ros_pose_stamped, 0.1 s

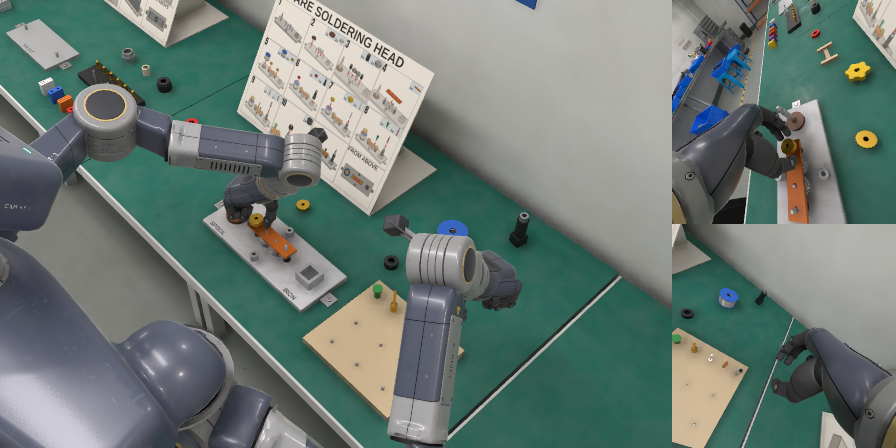R 478 -395 191, 0 0 -100, 97 -26 0, 30, tips 15 24 124, 24 69 125, 6 69 125, -10 40 66, -22 39 59. L 539 55 59, 0 0 -100, 7 -100 0, 31, tips 15 -24 125, 24 -69 125, 6 -70 125, -10 -40 66, -22 -39 60. Base. Camera -175 -587 1097, 56 37 -74, 54 -84 0
right_pose: {position: {x: 0.4777, y: -0.3953, z: 0.1913}, orientation: {x: -0.793, y: -0.609, z: 0.001, w: 0.002}}
right_gripper: {position: 0.0299}
right_thumb: {thumb_x: 0.0151, thumb_y: 0.0243, thumb_z: 0.1241}
right_index: {index_x: 0.0241, index_y: 0.0692, index_z: 0.1255}
right_middle: {middle_x: 0.0059, middle_y: 0.0692, middle_z: 0.1253}
right_ring: {ring_x: -0.0098, ring_y: 0.0403, ring_z: 0.0659}
right_little: {little_x: -0.0217, little_y: 0.0390, little_z: 0.0594}
left_pose: {position: {x: 0.5386, y: 0.0550, z: 0.0594}, orientation: {x: -0.999, y: -0.034, z: 0.000, w: 0.002}}
left_gripper: {position: 0.0307}
left_thumb: {thumb_x: 0.0150, thumb_y: -0.0238, thumb_z: 0.1245}
left_index: {index_x: 0.0235, index_y: -0.0693, index_z: 0.1252}
left_middle: {middle_x: 0.0065, middle_y: -0.0697, middle_z: 0.1252}
left_ring: {ring_x: -0.0100, ring_y: -0.0401, ring_z: 0.0661}
left_little: {little_x: -0.0216, little_y: -0.0386, little_z: 0.0598}
base: {forward: 0.0000, left: 0.0000, turn_left: 0.000}

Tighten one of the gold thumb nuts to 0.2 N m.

right_pose: {position: {x: 0.4778, y: -0.3954, z: 0.1916}, orientation: {x: -0.793, y: -0.609, z: 0.001, w: 0.002}}
right_gripper: {position: 0.0303}
right_thumb: {thumb_x: 0.0144, thumb_y: 0.0243, thumb_z: 0.1241}
right_index: {index_x: 0.0244, index_y: 0.0698, index_z: 0.1254}
right_middle: {middle_x: 0.0059, middle_y: 0.0697, middle_z: 0.1252}
right_ring: {ring_x: -0.0099, ring_y: 0.0404, ring_z: 0.0657}
right_little: {little_x: -0.0215, little_y: 0.0390, little_z: 0.0594}
left_pose: {position: {x: 0.5381, y: 0.0542, z: 0.0588}, orientation: {x: -0.999, y: -0.034, z: 0.002, w: -0.003}}
left_gripper: {position: 0.0287}
left_thumb: {thumb_x: 0.0150, thumb_y: -0.0258, thumb_z: 0.1245}
left_index: {index_x: 0.0235, index_y: -0.0692, index_z: 0.1252}
left_middle: {middle_x: 0.0065, middle_y: -0.0677, middle_z: 0.1252}
left_ring: {ring_x: -0.0100, ring_y: -0.0400, ring_z: 0.0661}
left_little: {little_x: -0.0214, little_y: -0.0386, little_z: 0.0598}
base: {forward: -0.0001, left: 0.0003, turn_left: 0.000}
